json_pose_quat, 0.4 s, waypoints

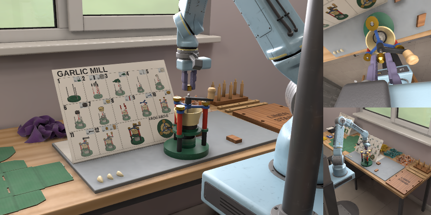R 480 50 993, 0 0 -100, -8 -100 0, 17. Base. Camera -412 693 1252, 81 -50 -29, -52 -85 1
{"arm": {"position": [0.480, 0.050, 0.993], "rotation": [0.000, 0.999, -0.038, 0.001], "gripper": 0.017}, "base": [0.000, 0.000, 0.000]}

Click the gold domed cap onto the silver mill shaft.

{"arm": {"position": [0.479, 0.050, 0.976], "rotation": [-0.001, 0.999, -0.038, 0.003], "gripper": 0.010}}
